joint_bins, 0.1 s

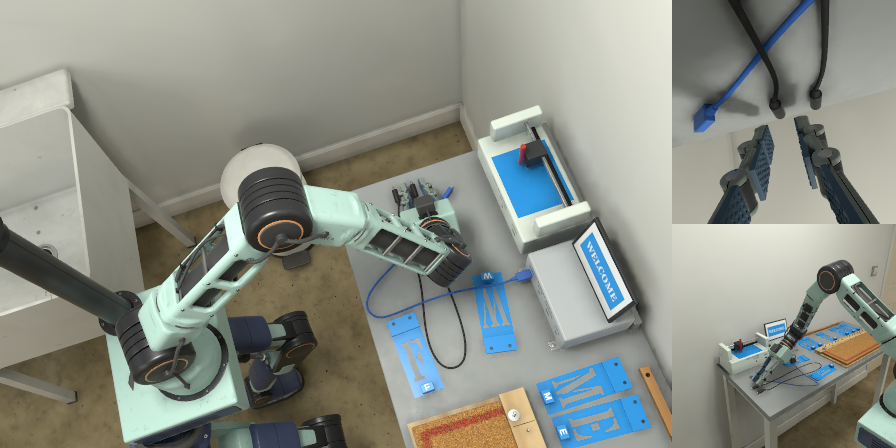R joints -9 47 -16 102 -103 -68 36, 540 200 43, 5 80 -60, -100 6 0, 25. Torso joints 306. Camera 420 -392 1301, -4 42 -91, 94 -30 -18

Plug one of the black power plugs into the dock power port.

128 130 129 128 129 129 126 46 128
